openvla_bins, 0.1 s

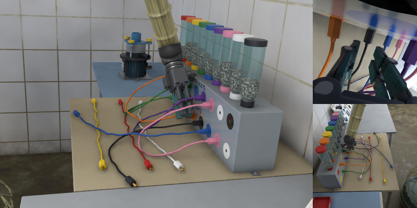R 97 26 1269, 20 95 -25, 21 -29 -93, 30. Base. Camera 503, 5 -95 -32

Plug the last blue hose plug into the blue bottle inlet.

121 111 132 128 128 128 68 128 128 128
